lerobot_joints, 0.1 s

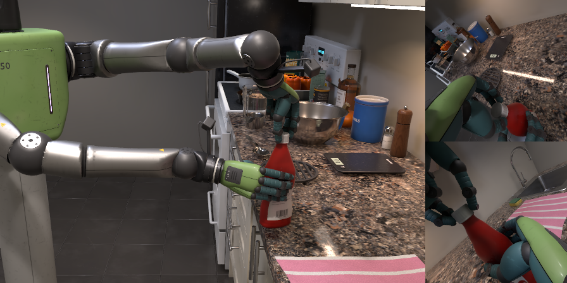R joints 64 -18 -75 40 -25 -24 158, 704 313 122, 34 90 -28, 94 -31 14, 42, tips 14 17 124, 21 75 125, 4 74 125, -12 72 122, -27 88 110. L joints 97 16 -86 37 54 -114 108, 701 315 224, 0 0 -100, 14 -99 0, 26, tips 15 -24 124, 24 -64 126, 7 -65 125, -10 -40 66, -21 -39 59. Camera 1197 -466 510, -64 70 -32, 73 68 3
{"right_j1.pos": 63.9, "right_j2.pos": -18.2, "right_j3.pos": -75.0, "right_j4.pos": 40.2, "right_j5.pos": -24.7, "right_j6.pos": -24.1, "right_j7.pos": 157.6, "right_grip.pos": 44, "right_thumb_x.pos": 14.3, "right_thumb_y.pos": 17.3, "right_thumb_z.pos": 124.1, "right_index_x.pos": 21.3, "right_index_y.pos": 75.4, "right_index_z.pos": 125.1, "right_middle_x.pos": 4.2, "right_middle_y.pos": 74.2, "right_middle_z.pos": 124.9, "right_ring_x.pos": -12.0, "right_ring_y.pos": 71.5, "right_ring_z.pos": 122.0, "right_little_x.pos": -27.1, "right_little_y.pos": 87.8, "right_little_z.pos": 109.6, "left_j1.pos": 96.9, "left_j2.pos": 16.3, "left_j3.pos": -86.0, "left_j4.pos": 36.6, "left_j5.pos": 53.6, "left_j6.pos": -114.1, "left_j7.pos": 108.3, "left_grip.pos": 27, "left_thumb_x.pos": 15.4, "left_thumb_y.pos": -23.8, "left_thumb_z.pos": 124.5, "left_index_x.pos": 24.1, "left_index_y.pos": -64.0, "left_index_z.pos": 125.5, "left_middle_x.pos": 6.6, "left_middle_y.pos": -64.8, "left_middle_z.pos": 125.5, "left_ring_x.pos": -9.8, "left_ring_y.pos": -39.9, "left_ring_z.pos": 65.7, "left_little_x.pos": -21.5, "left_little_y.pos": -39.4, "left_little_z.pos": 59.4}

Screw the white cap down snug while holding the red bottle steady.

{"right_j1.pos": 63.7, "right_j2.pos": -18.4, "right_j3.pos": -75.0, "right_j4.pos": 39.7, "right_j5.pos": -25.3, "right_j6.pos": -24.0, "right_j7.pos": 157.9, "right_grip.pos": 28, "right_thumb_x.pos": 14.1, "right_thumb_y.pos": 51.3, "right_thumb_z.pos": 114.1, "right_index_x.pos": 21.0, "right_index_y.pos": 57.5, "right_index_z.pos": 120.4, "right_middle_x.pos": 4.7, "right_middle_y.pos": 62.4, "right_middle_z.pos": 121.7, "right_ring_x.pos": -11.8, "right_ring_y.pos": 64.8, "right_ring_z.pos": 120.2, "right_little_x.pos": -26.9, "right_little_y.pos": 88.0, "right_little_z.pos": 109.6, "left_j1.pos": 96.8, "left_j2.pos": 23.1, "left_j3.pos": -86.3, "left_j4.pos": 50.1, "left_j5.pos": 53.9, "left_j6.pos": -109.8, "left_j7.pos": 101.9, "left_grip.pos": 23, "left_thumb_x.pos": 15.5, "left_thumb_y.pos": -29.7, "left_thumb_z.pos": 122.9, "left_index_x.pos": 23.6, "left_index_y.pos": -60.1, "left_index_z.pos": 124.5, "left_middle_x.pos": 6.1, "left_middle_y.pos": -63.1, "left_middle_z.pos": 124.3, "left_ring_x.pos": -9.9, "left_ring_y.pos": -39.8, "left_ring_z.pos": 65.7, "left_little_x.pos": -21.1, "left_little_y.pos": -39.2, "left_little_z.pos": 59.4}
